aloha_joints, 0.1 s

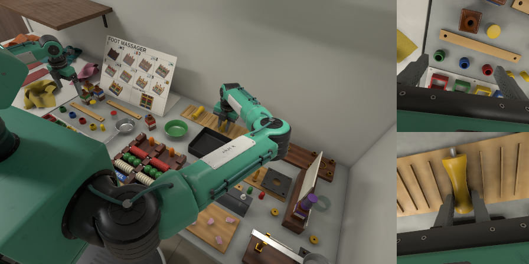R joints 87 32 -105 67 95 -73 43, 724 -257 28, 0 0 -100, -14 -99 0, 29. L joints 61 71 -58 104 82 -96 30, 534 456 127, 0 0 -100, 0 -100 0, 110. Torso joints 606. Base. Camera -32 -397 780, 65 23 -73, 39 -92 6
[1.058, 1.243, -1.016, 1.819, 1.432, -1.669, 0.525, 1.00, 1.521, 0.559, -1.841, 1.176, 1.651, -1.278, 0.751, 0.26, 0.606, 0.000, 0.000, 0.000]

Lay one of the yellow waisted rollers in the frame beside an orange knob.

[1.058, 1.244, -1.016, 1.820, 1.432, -1.669, 0.525, 1.00, 1.532, 0.564, -1.836, 1.186, 1.653, -1.290, 0.755, 0.01, 0.606, 0.000, 0.000, 0.000]
